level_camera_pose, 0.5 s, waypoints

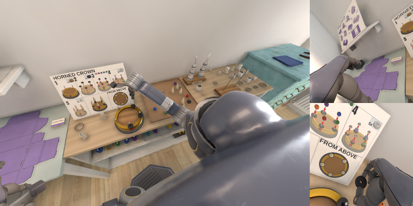R -151 513 476, -10 99 -2, -20 0 98, 16, tips 17 25 107, 17 68 108, 6 45 63, -10 43 56, -22 42 51. L -484 433 21, -46 83 33, 67 56 -49, 96, tips 15 12 123, 21 -106 124, 4 -106 125, -13 -107 122, -28 -104 102. Base. Head -37 52. Camera 635, 0 78 62, 100 0 0
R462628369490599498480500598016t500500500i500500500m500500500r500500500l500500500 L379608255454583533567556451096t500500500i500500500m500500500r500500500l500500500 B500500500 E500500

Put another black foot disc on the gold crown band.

R442628349490599495453500588001t500505498i501493497
